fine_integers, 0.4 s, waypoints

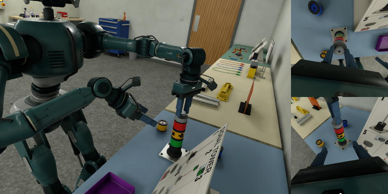R 517 -20 197, 55 60 -57, 74 -68 0, 81. L 612 77 204, 0 0 -100, -39 -92 0, 34. Base. Camera 753 -576 549, -38 83 -42, 89 46 10
51658,-1982,19707,-22872,-10015,-11906,8115,61194,7720,20438,-30781,6205,70,3417,0,0,0

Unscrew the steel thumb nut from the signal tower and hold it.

51682,-1999,19711,-22872,-10015,-11907,8115,61208,7733,20446,-30802,6163,86,2017,-19,-15,3
